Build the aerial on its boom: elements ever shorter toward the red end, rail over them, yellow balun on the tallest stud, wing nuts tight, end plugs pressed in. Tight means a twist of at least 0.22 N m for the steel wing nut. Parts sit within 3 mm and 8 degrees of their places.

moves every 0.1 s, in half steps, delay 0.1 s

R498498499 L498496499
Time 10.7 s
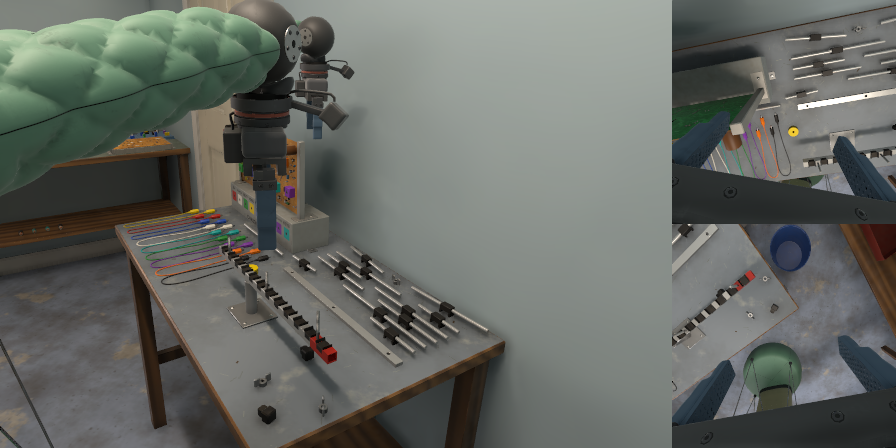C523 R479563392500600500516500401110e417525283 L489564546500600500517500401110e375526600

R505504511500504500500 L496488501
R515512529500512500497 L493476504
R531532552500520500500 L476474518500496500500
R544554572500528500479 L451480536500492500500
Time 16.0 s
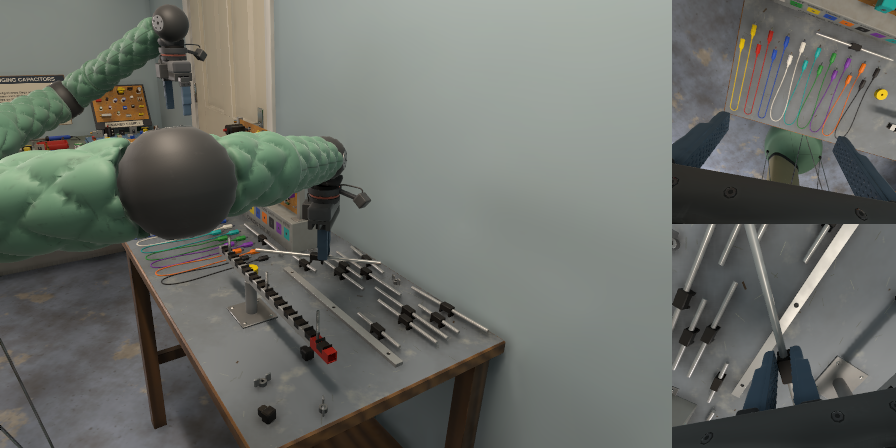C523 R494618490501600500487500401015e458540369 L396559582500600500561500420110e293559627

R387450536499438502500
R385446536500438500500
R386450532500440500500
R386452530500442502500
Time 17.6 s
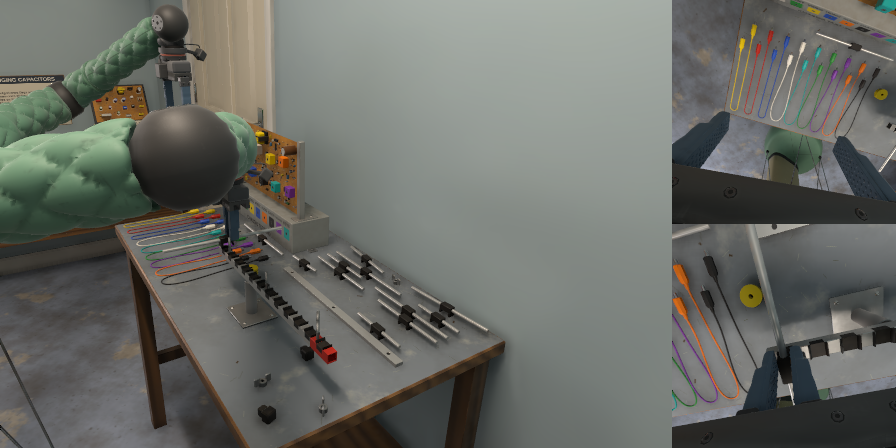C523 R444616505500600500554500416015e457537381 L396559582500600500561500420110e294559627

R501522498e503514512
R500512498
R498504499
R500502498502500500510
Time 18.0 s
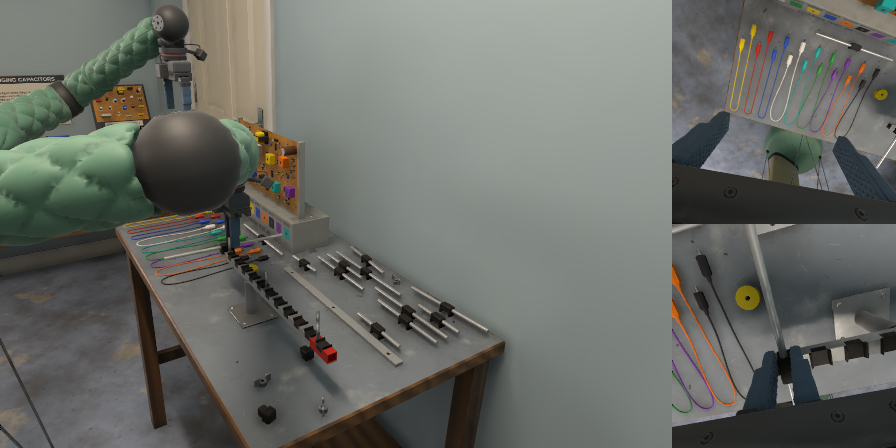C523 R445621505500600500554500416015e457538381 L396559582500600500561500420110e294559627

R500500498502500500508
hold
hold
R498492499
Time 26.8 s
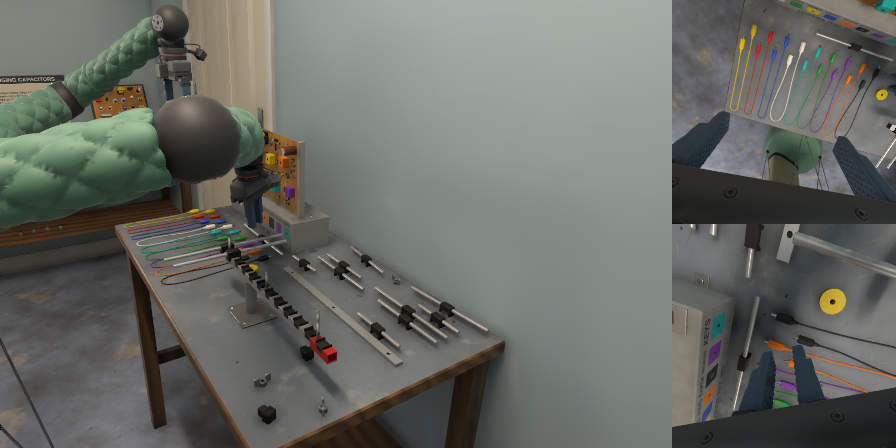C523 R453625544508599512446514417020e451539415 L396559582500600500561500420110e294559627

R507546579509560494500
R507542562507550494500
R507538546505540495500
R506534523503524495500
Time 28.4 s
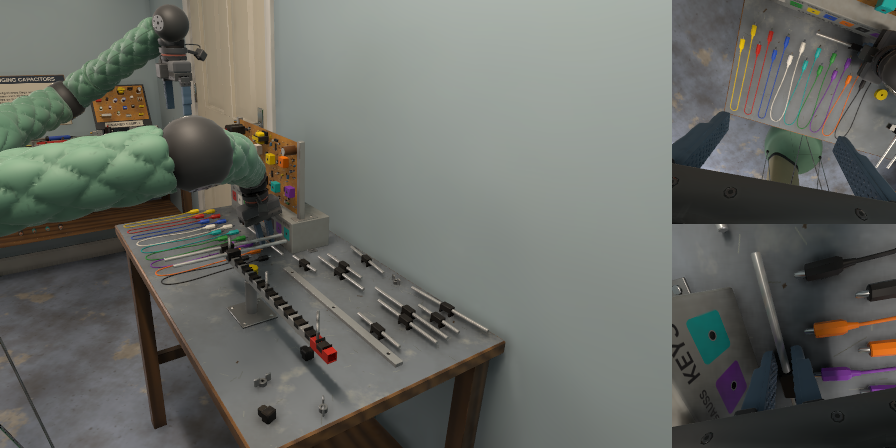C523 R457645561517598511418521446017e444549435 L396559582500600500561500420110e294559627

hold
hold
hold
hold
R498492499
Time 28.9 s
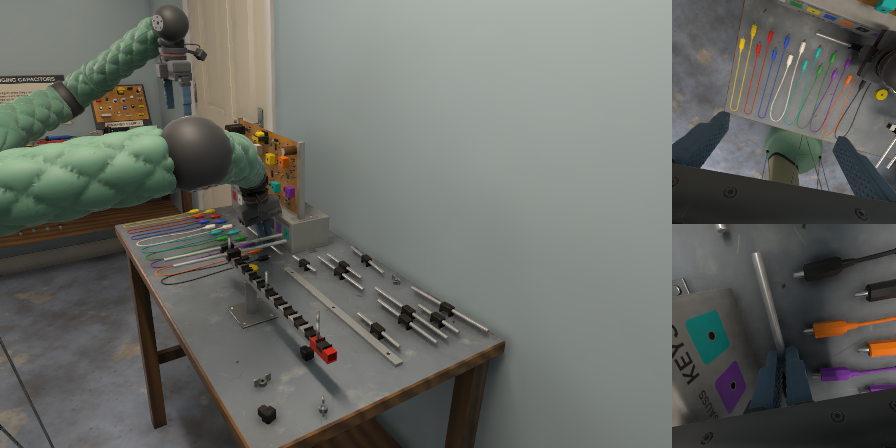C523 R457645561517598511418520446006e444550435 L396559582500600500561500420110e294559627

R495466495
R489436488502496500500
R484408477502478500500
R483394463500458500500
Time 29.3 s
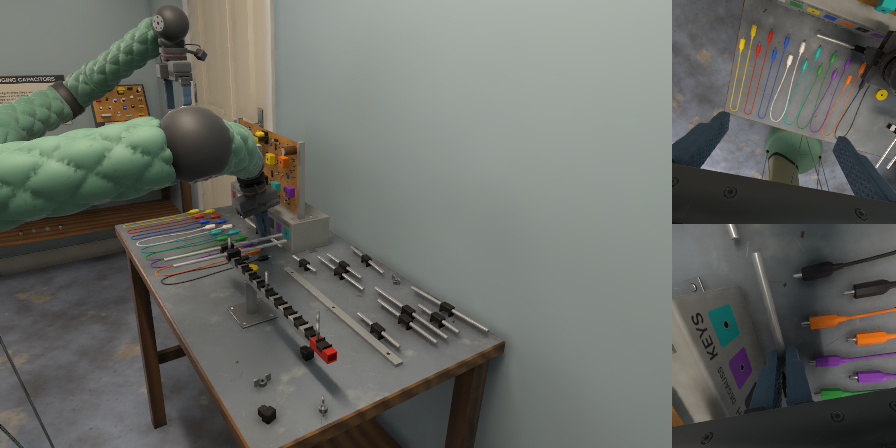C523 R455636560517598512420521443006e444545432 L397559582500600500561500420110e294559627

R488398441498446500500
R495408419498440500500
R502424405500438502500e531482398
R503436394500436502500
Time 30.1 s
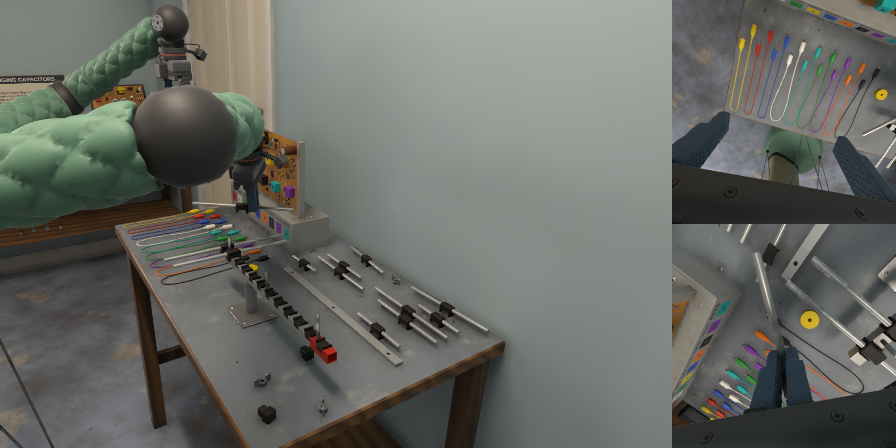C523 R454606522502598521494521402006e455533388 L396559582500600500561500420110e294559627

R512498378498438500500e511534392
R511514384500438500500e508544405
R508538405498444500500
R506554433499454502500
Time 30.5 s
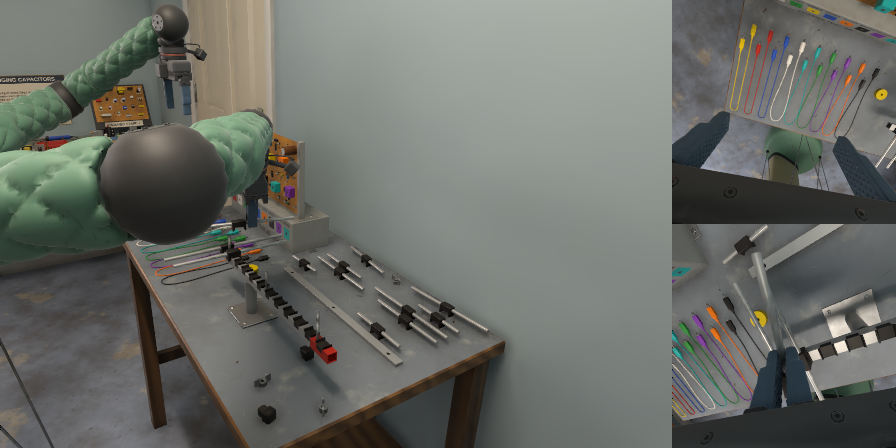C523 R457608495492598519542521412006e457541359 L396558582500600500561500420110e293559627

R502554465499472502500
R499542488500488500500
R499522496
hold
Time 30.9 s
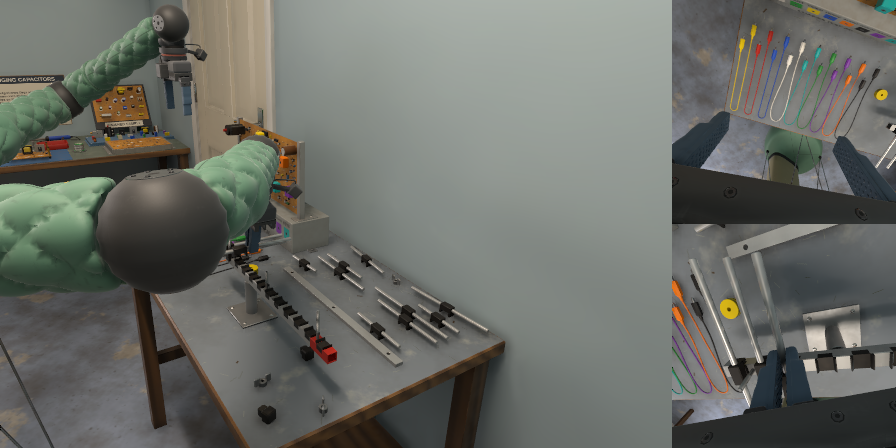C523 R457617491489598517553521418006e458548356 L397559582500600500561500420110e293560627

hold
R498496499
R498498499
R500510498
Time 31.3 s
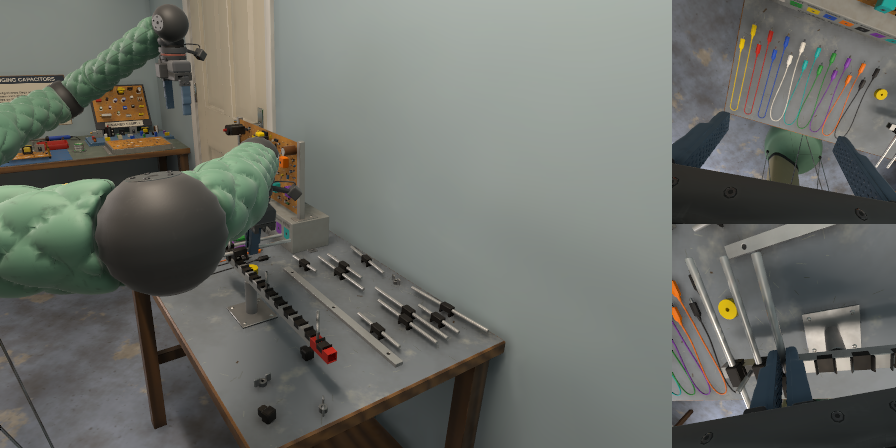C523 R457618491489598518553521418006e458548355 L396558582500600500561500420110e294559627

R500520498
R498520499
R498512499
hold
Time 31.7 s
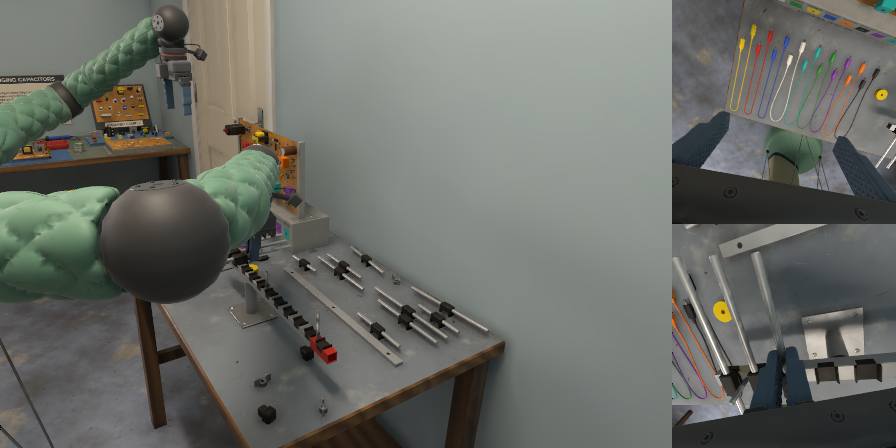C523 R457622491489598518553521418006e458551356 L397559582500600500561500420110e294559627

R500500498500500500511
hold
hold
hold
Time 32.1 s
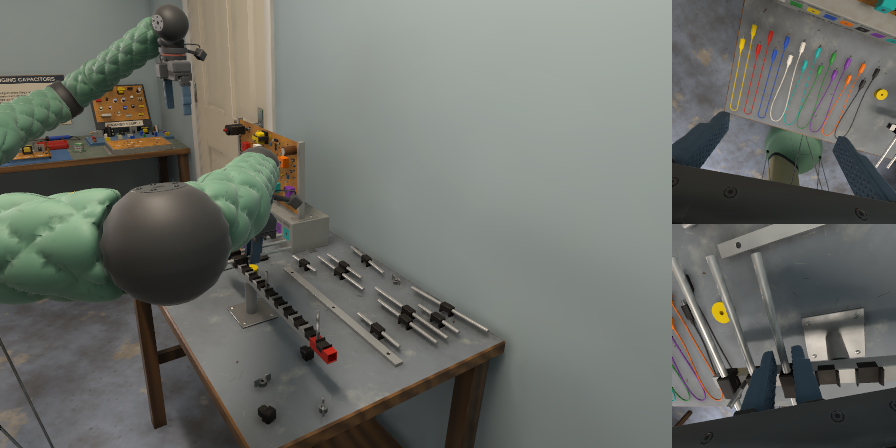C523 R458622491489598518553521418017e458551356 L396559582500600500561500420110e294559627

R499494496
R502478493500504498500e499490506
R512462491500510498500e497476505
R540462486498524499500
R570476483496538499500
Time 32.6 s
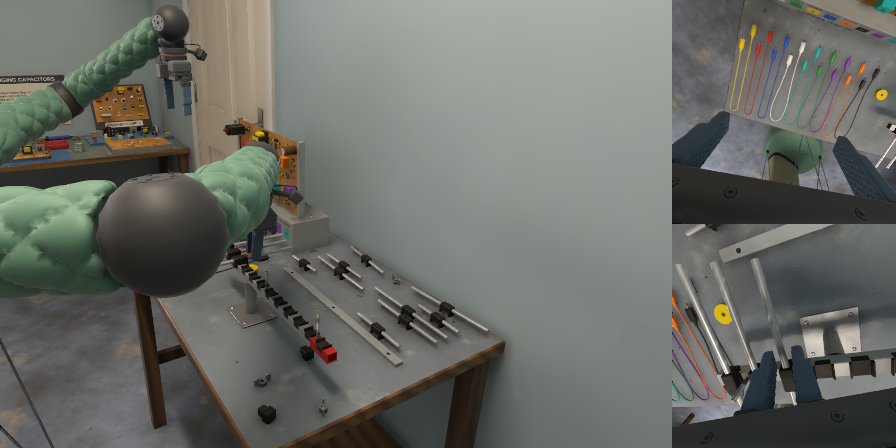C523 R459618490490598518550520416017e458548355 L397559582500600500561500420110e294559627

R597492483493550498500
R609508484493556498503
R612516485493558498500e503498530
R613520483491558498504
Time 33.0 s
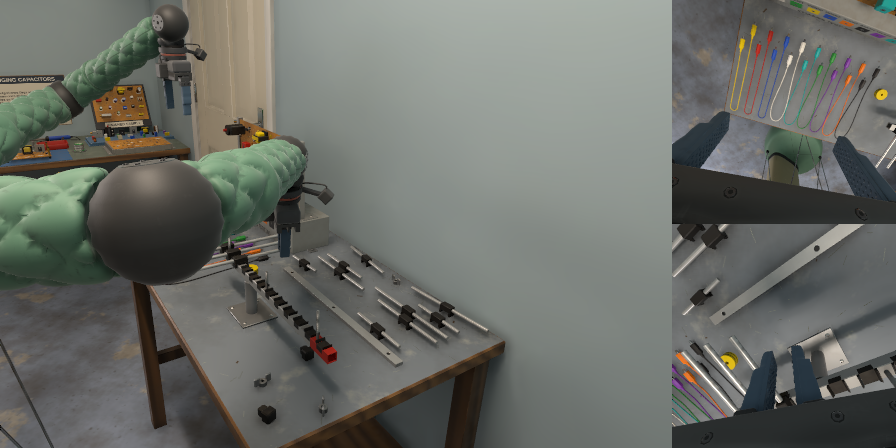C523 R478617487497599515518516403017e457545355 L397559582500600500561500420110e294559627

R611522483491558498500
R609526484494558499500
R610528486494560501500
R608532486492560502500e505522565
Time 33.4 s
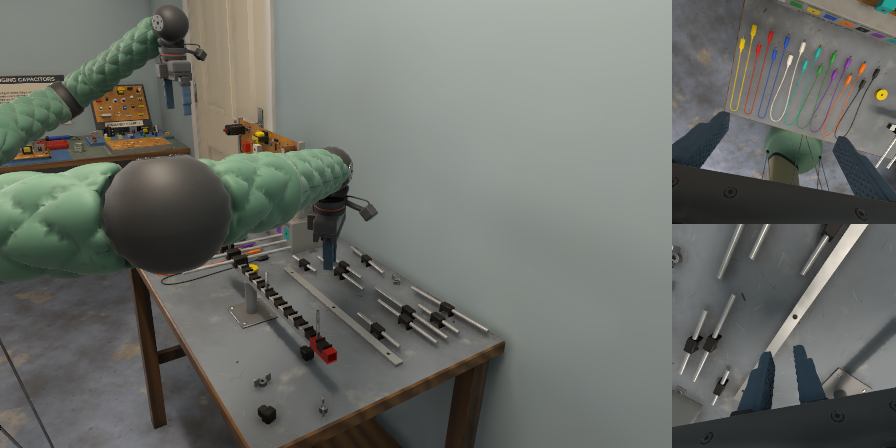C523 R503622483502600509475510404021e458546361 L396559582500600500561500420110e294560627

R608534486492558502500
R601532486494556501500
R593536486495554503500
R580534489497546503500
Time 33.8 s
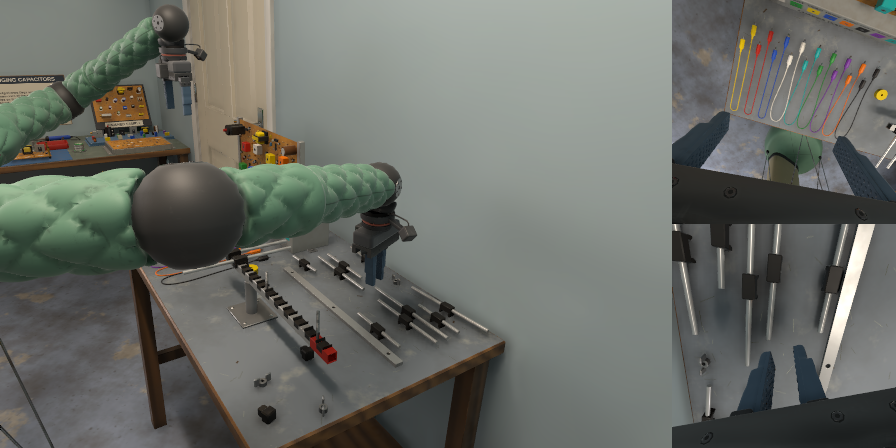C523 R527630480502600503435503424021e459551372 L397559582500600500561500420110e294560627

R556528493496534501500
R534520494498524500500
R514508497
R501502498500502498500
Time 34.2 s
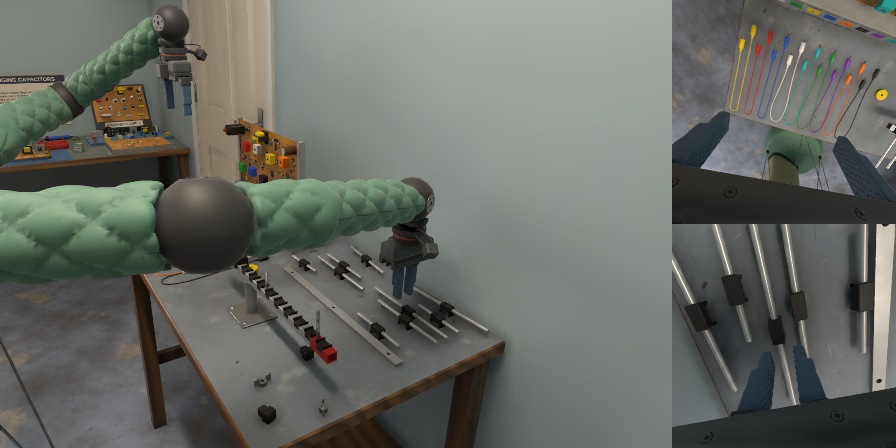C523 R541637479499600500417500445021e460557382 L397559582500600500561500420110e294560627

hold
hold
R498516500
R500532500
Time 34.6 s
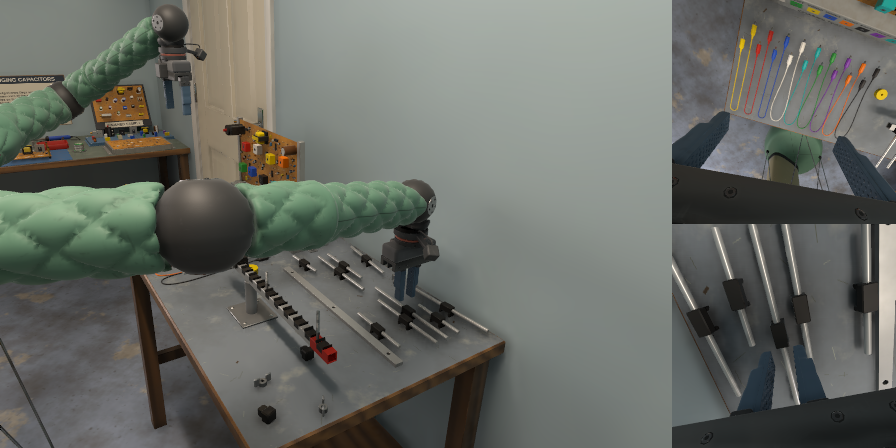C523 R541637479500600500416500445021e460558383 L396558582500600500561500420110e293560627

R500530498
R500516498
R497506497
R497500497500502500479
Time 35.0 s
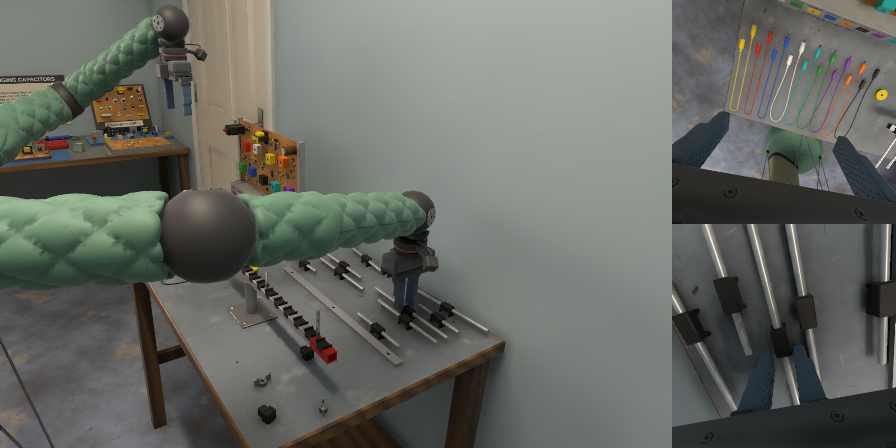C523 R541644479500600500416500445021e460561384 L397559582500600500561500420110e294560627

hold
hold
hold
R498492499
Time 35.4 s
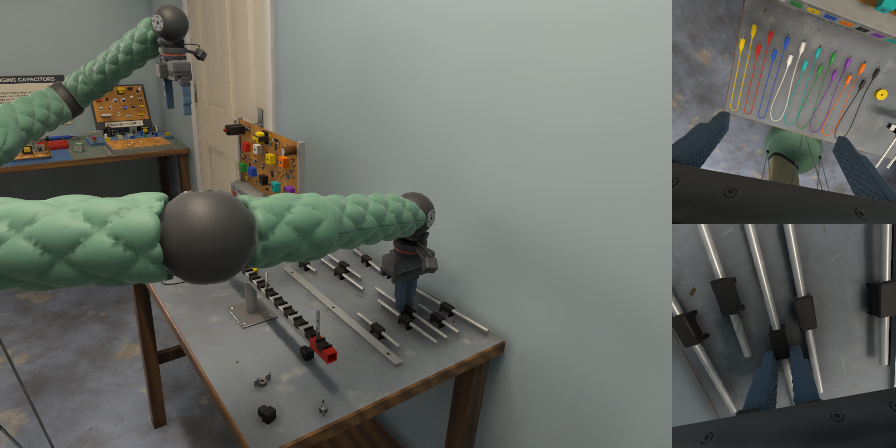C523 R541644479500600500416500446015e460562384 L396559582500600500561500420110e293560627

R491468498
R479440497500496500500
R452418495500482500500
R425414496500466500500e498450466
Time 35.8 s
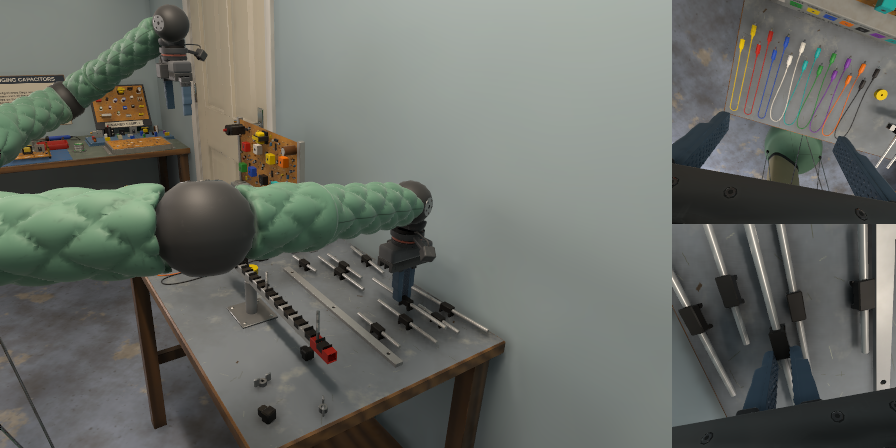C523 R538636479500600500417500444015e460558382 L397559582500600500561500420110e294560627

R408422493500454500500e496450458
R398436494500444502500e496464460
R390448496500440502500e494472458
R388456494500440502500e495480464
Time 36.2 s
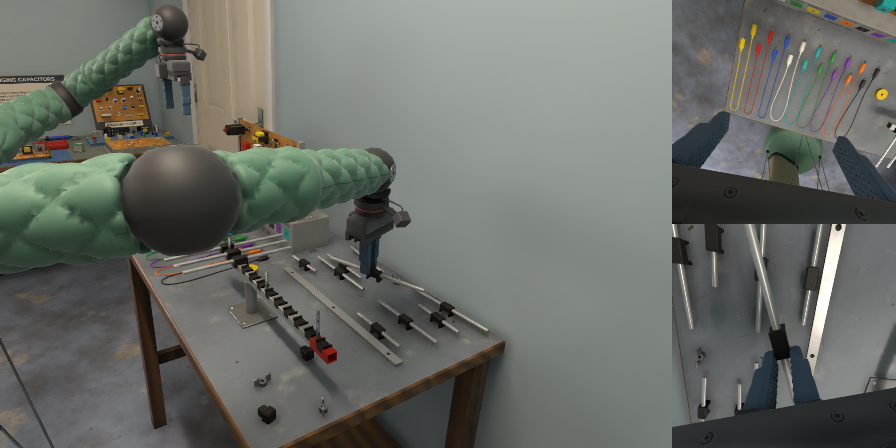C523 R514619478501600500449501414015e458542365 L396559582500600500561500420110e293559627

R385464493499440502500e495484470
R379468494499438502500e495488472
R378474497500438502500e496492476
R379480494500440502500e496490484
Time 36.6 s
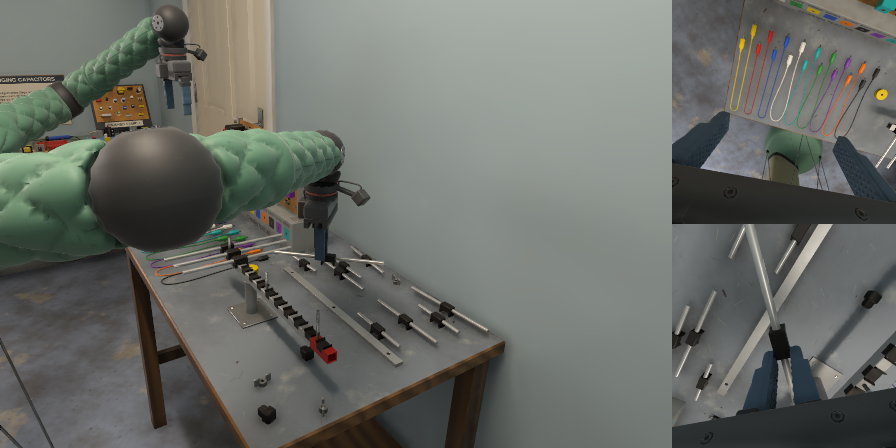C523 R492613478501600500486500401015e456538358 L396558582500600500561500420110e293560627

R377486495500440502500
R380494496499440502500
R388504494499442502500
R398514496500448502500e503512505
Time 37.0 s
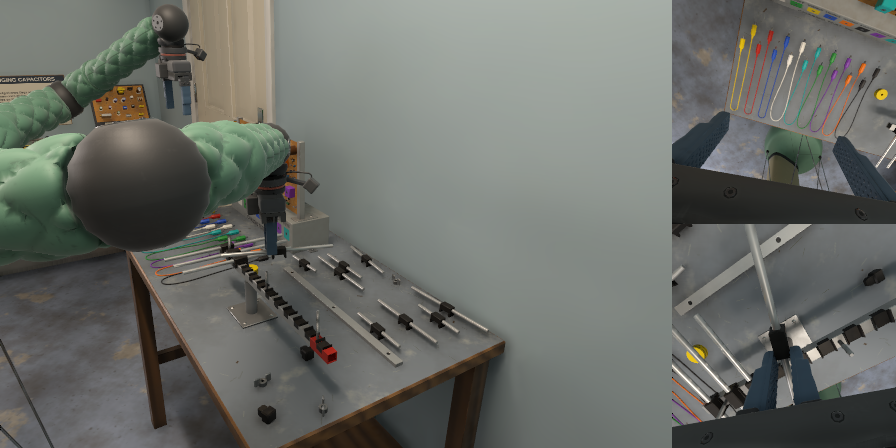C523 R466611477501600500531500405015e455536353 L396558582500600500561500420110e293560627

R431520496500462502500
R462522497500476500500
R483516498500488500500
hold
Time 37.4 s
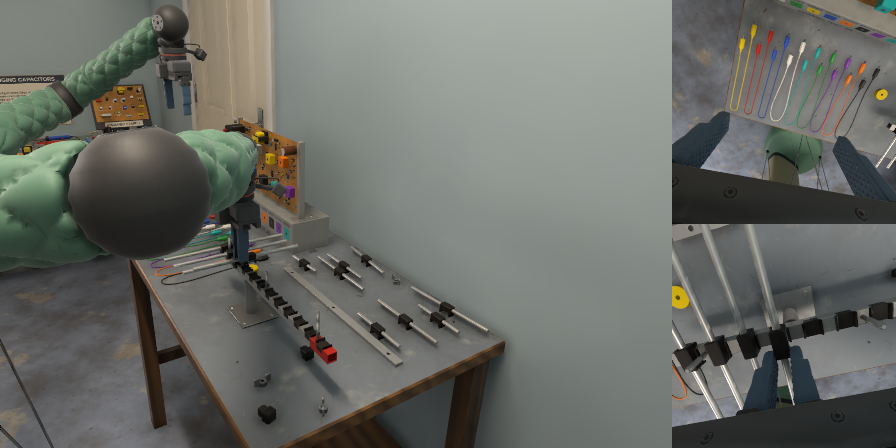C523 R454616477500600500554500416015e455538352 L396559582500600500561500420110e294559627

hold
hold
hold
R500508498
R500520498
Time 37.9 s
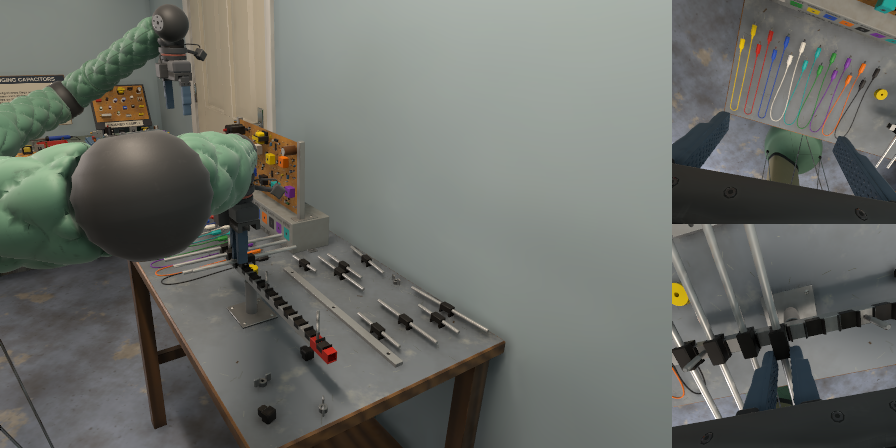C523 R454616477500600500554500416015e456538352 L396558582500600500561500420110e294560627

R497520497
R497514497
R500506498502500500500
R500502498502500500510
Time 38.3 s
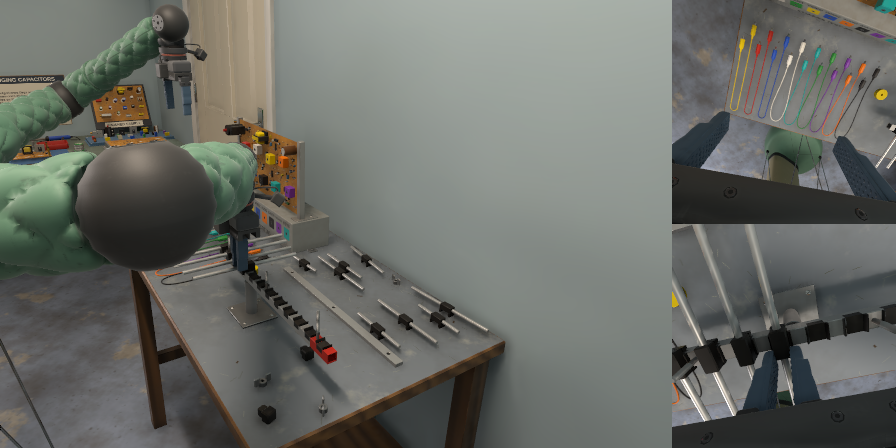C523 R454621477500600500554500416015e456541353 L396559582500600500561500420110e294559627

R500498498500500500508
hold
hold
R498494499
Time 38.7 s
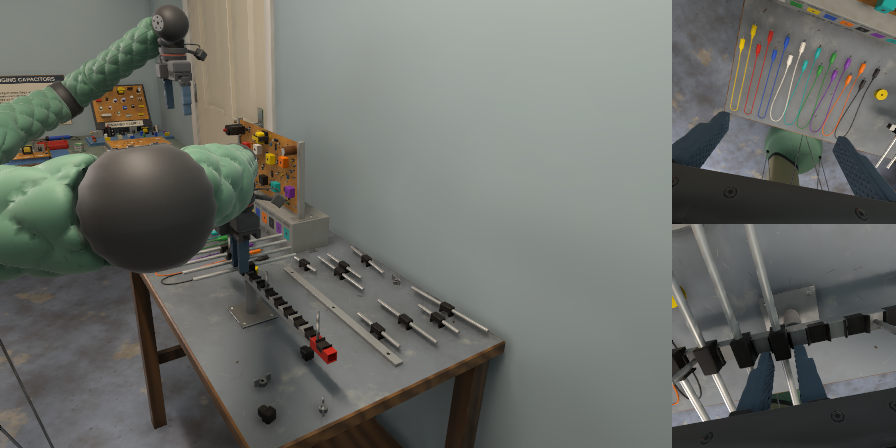C523 R454621477500600500554500416023e456541353 L396559582500600500561500420110e294560627

R500476498
R507462496
R538464495
R571476495e501500504
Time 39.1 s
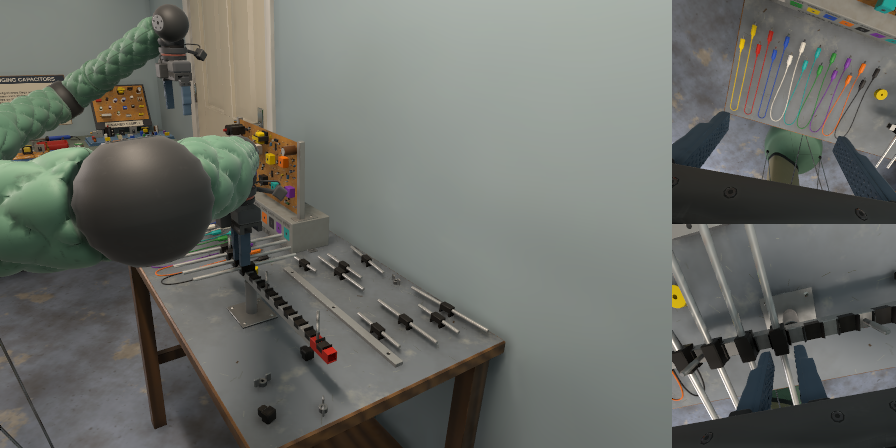C523 R456616477500600500554500416023e456539352 L396558582500600500561500420110e294559627

R598494495e504510507
R614504493502502500497e507524511
R617512492504516501500e508530515
R616516495504530501500
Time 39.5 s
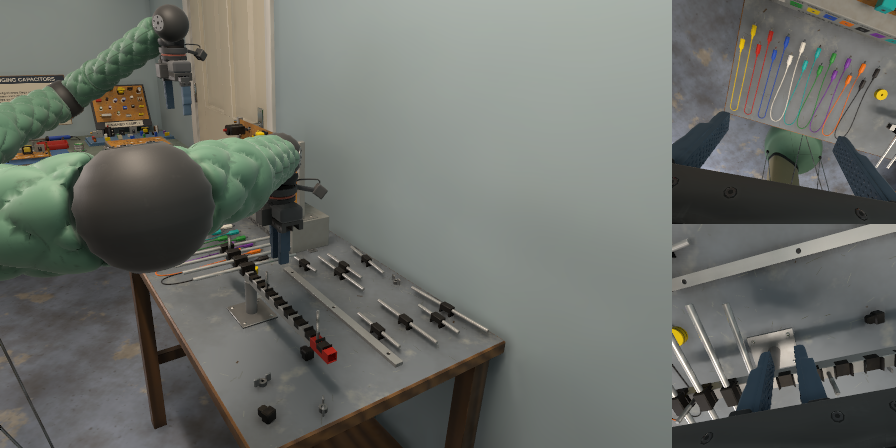C523 R478616476499600501553501415023e456541351 L397559582500600500561500420110e294559627

R614518495509544502500
R615520497511554502500
R615522497511558502500
R615524497512560499497e508530531
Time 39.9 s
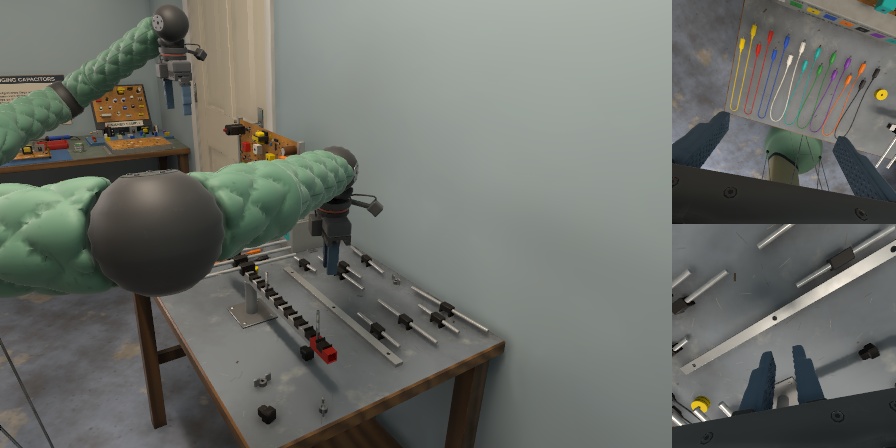C523 R503620475498600507520507402020e457547353 L396558582500600500561500420110e293560627

R615526497512560497500
R616524497512560497500
R616528497512560497500
R616530497511560495500
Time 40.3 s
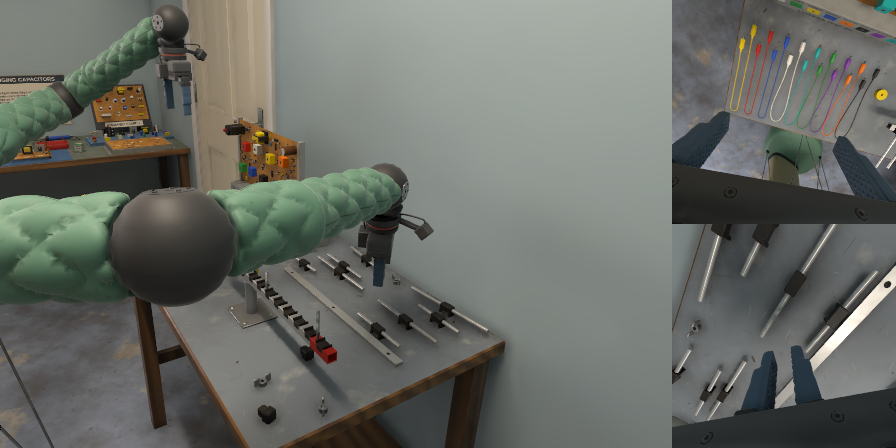C523 R529626474503599515476516404017e459553358 L396559582500600500561500420110e293560627

R616530497511560493500
R613530497510558491500
R606530497510556491500
R592528496508548490500
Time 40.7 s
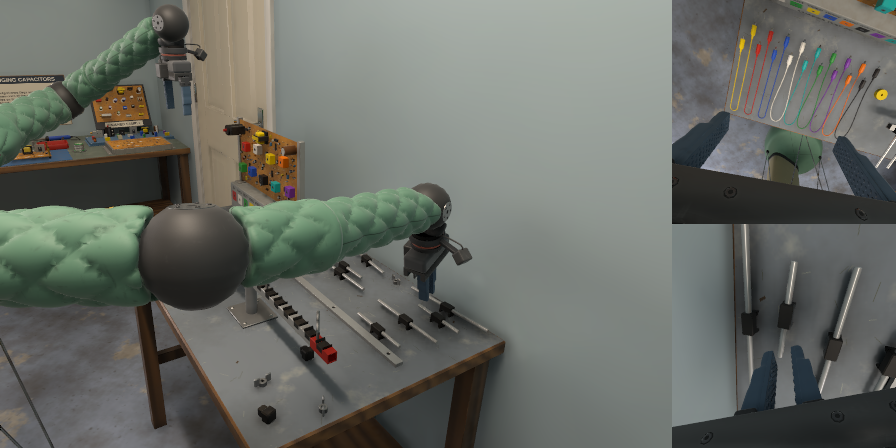C523 R555634473514597519439524425017e460561369 L397559582500600500561500420110e293560627

R567524496504536493500
R543518498503526495500
R518508500503514495500
R502500500
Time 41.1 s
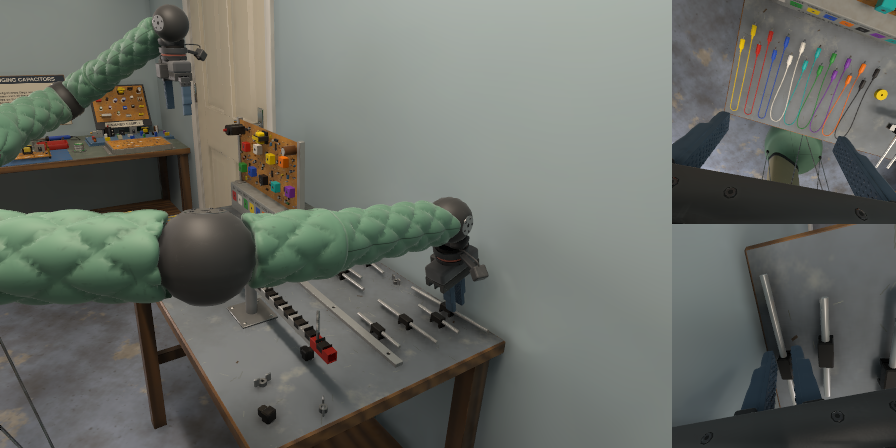C523 R568639473522596517423528443017e460566380 L397559582500600500561500420110e293560627

hold
hold
R502514501
R507528504
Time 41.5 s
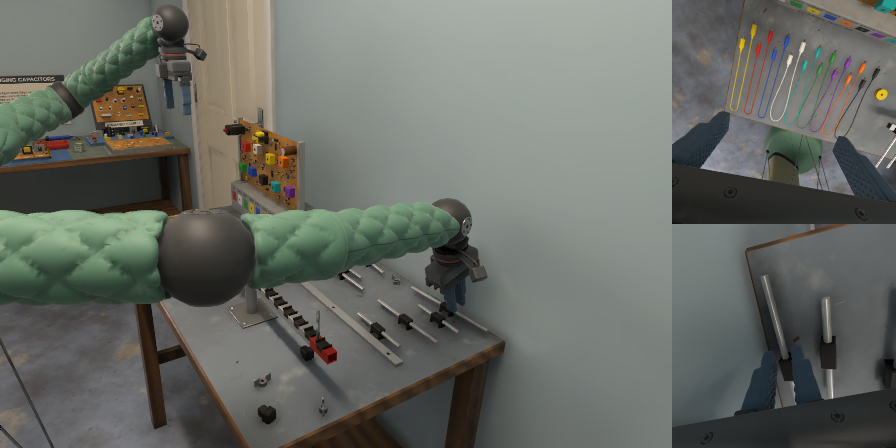C523 R568639473524596518423529443017e460566380 L396558582500600500561500420110e293560627

R505528505
R503516503
R500506500
R497498497500500500483
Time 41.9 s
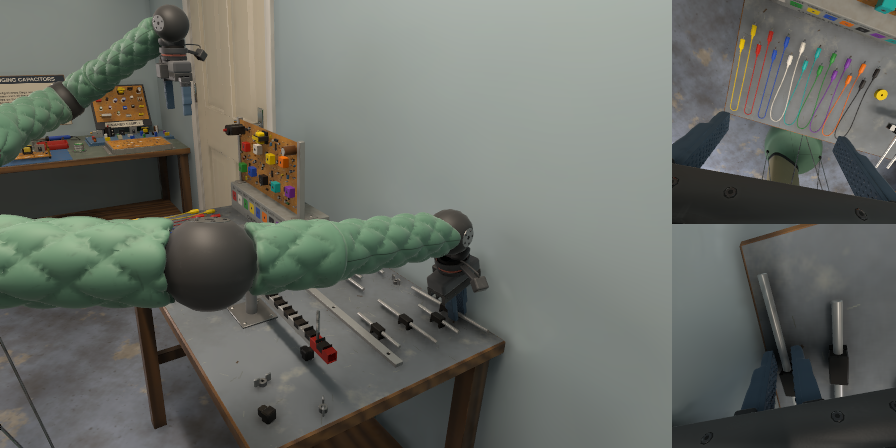C523 R570645474523596518423529443017e460571384 L397559582500600500561500420110e293560627

R497496497
hold
hold
R495494497
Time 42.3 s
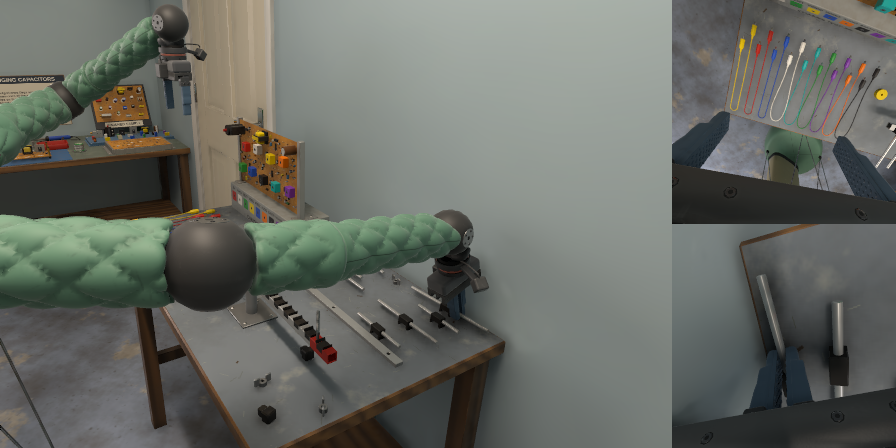C523 R570645474523596517423529443007e460571385 L396559582500600500561500420110e293560627

R484472494e499490504
R470446489500496500500e503470479
R445428486500486500500e504460456
R419424489500474500500e501456436
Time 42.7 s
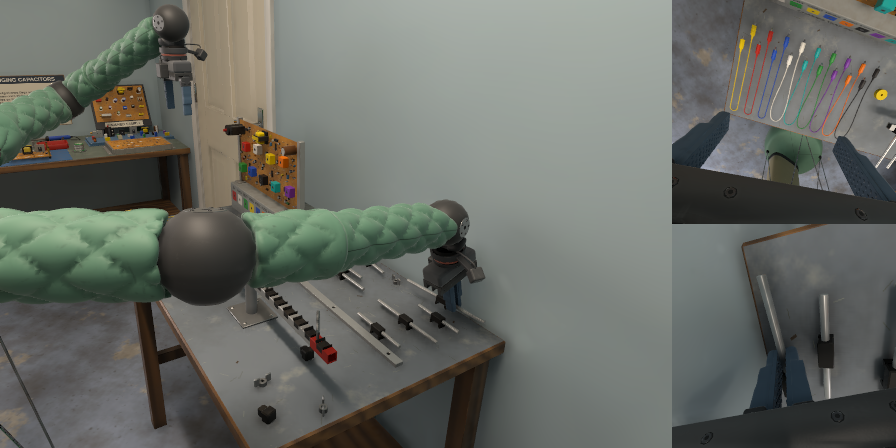C523 R565638473523596518425529441006e460566379 L397559582500600500561500420110e293559627

R404430494500458500500
R394440497500444502500
R387450499500438502500
R385456499500440502500
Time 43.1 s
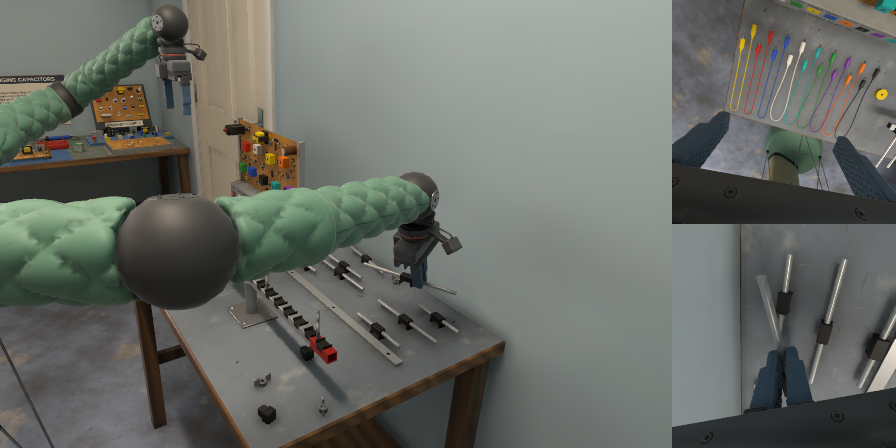C523 R544624473517596525449530419006e459555360 L396558582500600500561500420110e293560627

R383462502500440502500
R379464502500438502500e493496465
R377470501499438502500
R379474501499438502500
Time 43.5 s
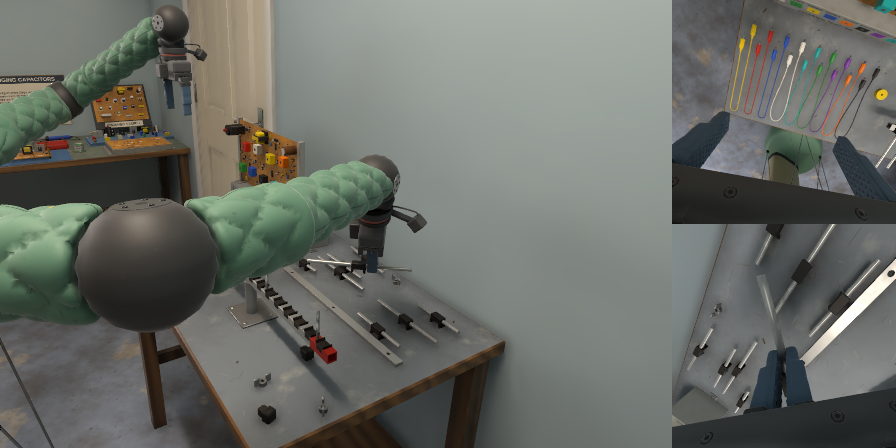C523 R516616473503596529494529404006e456551345 L396559582500600500561500420110e293560627

R377478501500438502500
R379484501500440502500e500512490
R377490501500440502500e502510500
R379496502500442502500e503514503
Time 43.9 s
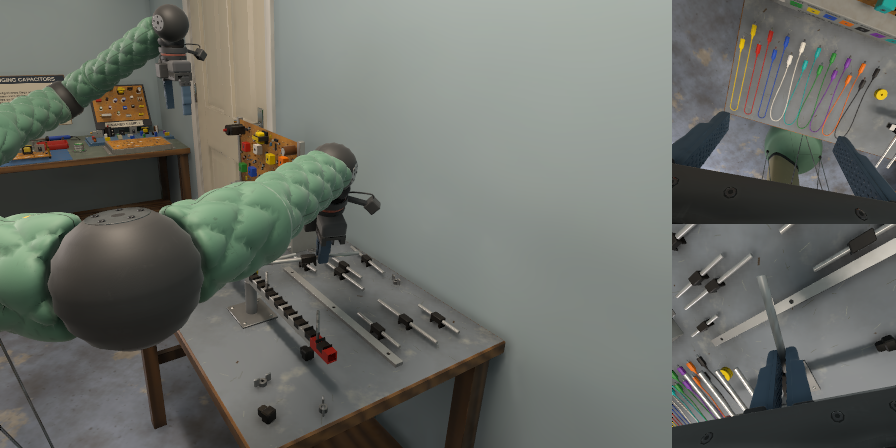C523 R493613474491596527532529410006e455552340 L396558582500600500561500420110e293560627

R387504503500460502500e501510504
R404512503500484502500
R433520502
R463520501500498500500
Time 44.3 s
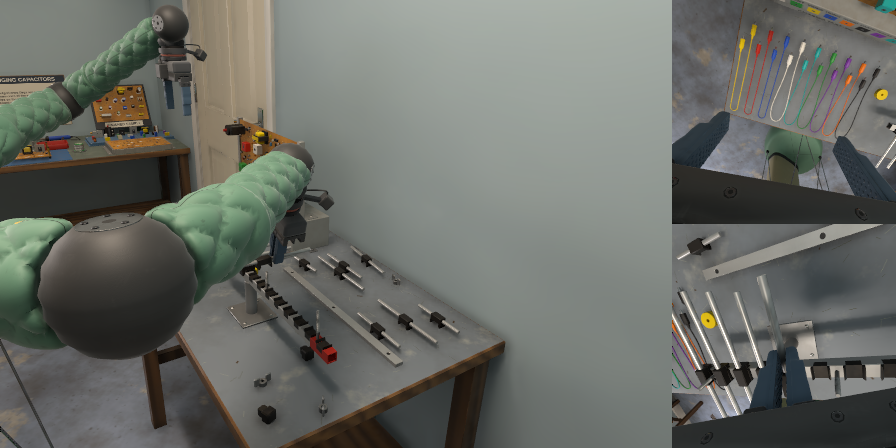C523 R471615475484596525552529420006e455552337 L396559582500600500561500420110e294560627

R485514497
hold
R498498499
hold
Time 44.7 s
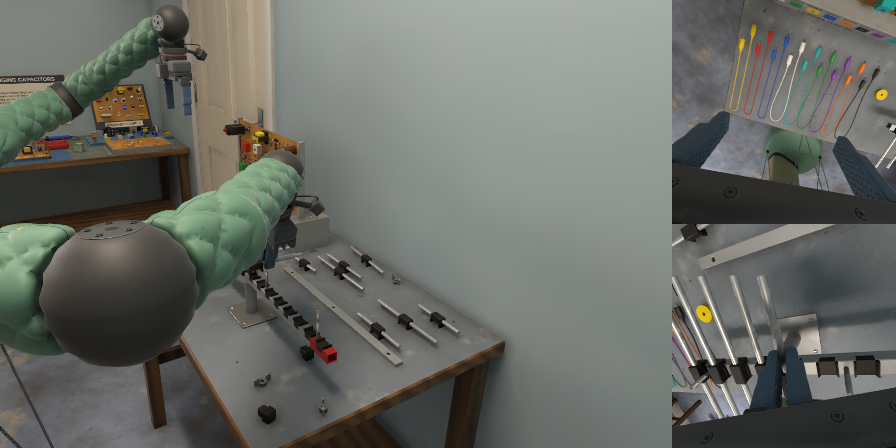C523 R468618475484596524552529420006e455554337 L397559582500600500561500420110e294560627

R498498499
R498510499
R498520499
R500518498
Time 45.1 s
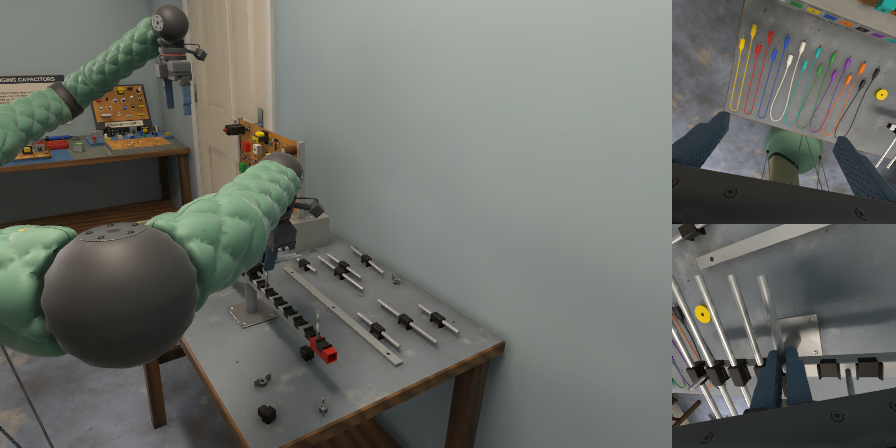C523 R468620475484596524552529420006e455555337 L396559582500600500561500420110e294560627

R500512498
hold
R498502499500500500511
hold
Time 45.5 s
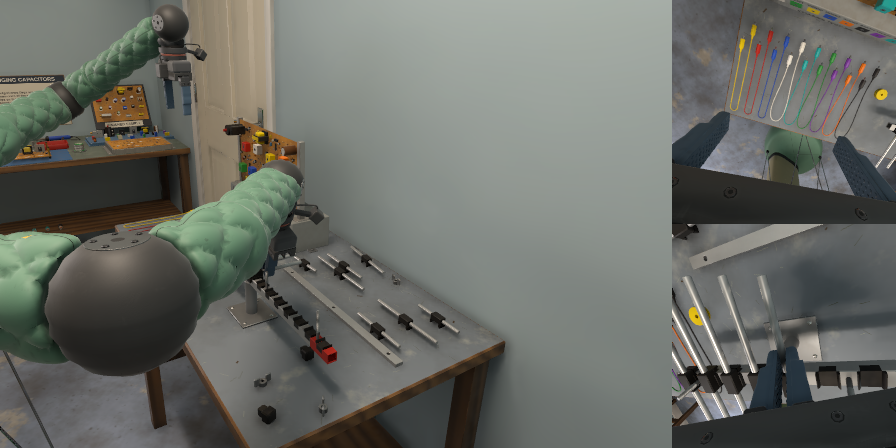C523 R468622475484596524552529420006e455556338 L396559582500600500561500420110e294560627

hold
hold
R500494498502504500500
R507472494500516498500
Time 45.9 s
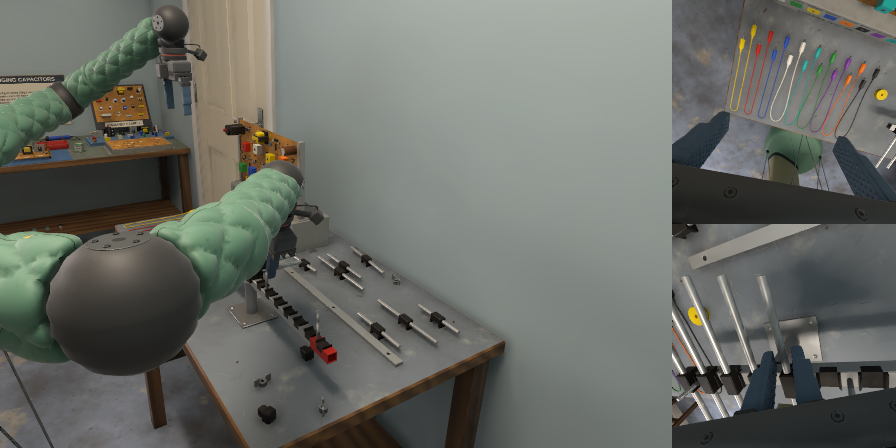C523 R468623475484596524552529420017e455557338 L396559582500600500561500420110e294560627

R519450495495530497500
R538444511493544496500e503452530
R556452534491552496503e508450558
R568472553489558497500e512462584
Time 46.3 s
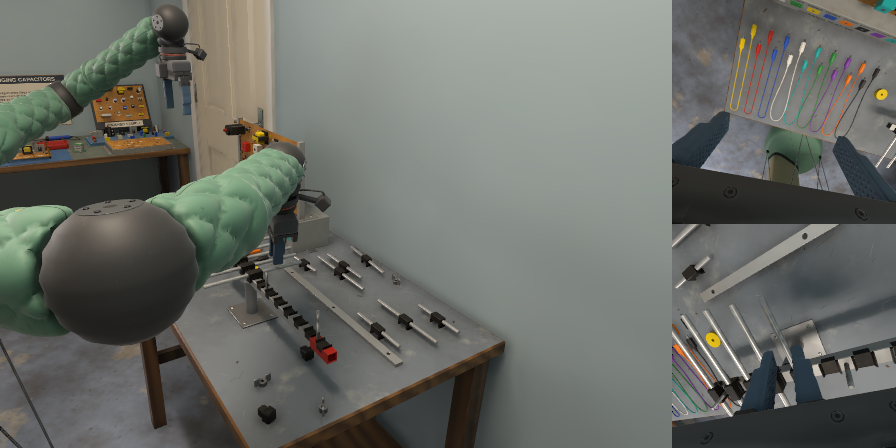C523 R474613477492597524530525408017e455550339 L396558582500600500561500420110e293560627

R569500566487560499500e514482601
R568516570487562499500e513490614
R564528569489562498505e510498617
R560536568490562500500e507510622
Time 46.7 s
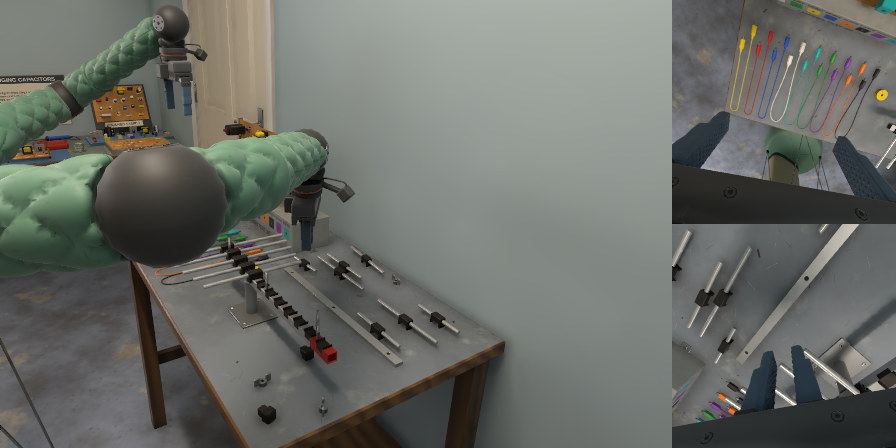C523 R490614492502599515485515402017e457542358 L397559582500600500561500420110e293559627

R555540567490562502500
R551550566489562505500
R549556564491562504500
R542560556493558504500
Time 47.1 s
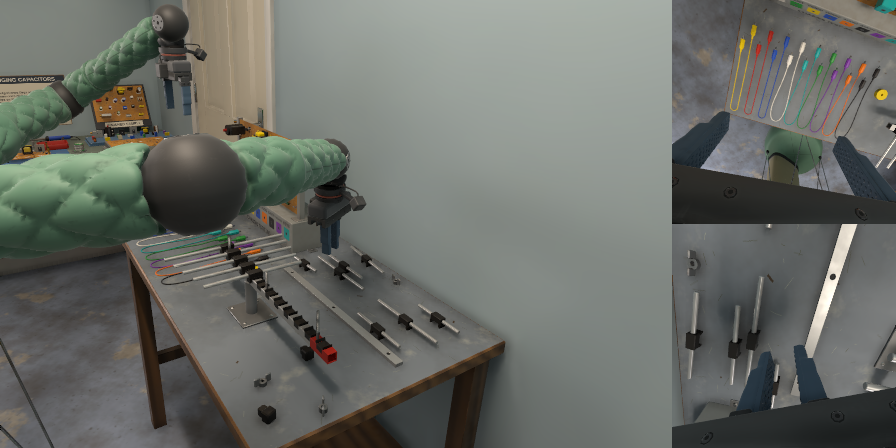C523 R502624506503600505442506419022e458545382 L396559582500600500561500420110e293559627

R533556543493550506500
R519548526495538505500
R507532511499524502500
R500516502500512500500
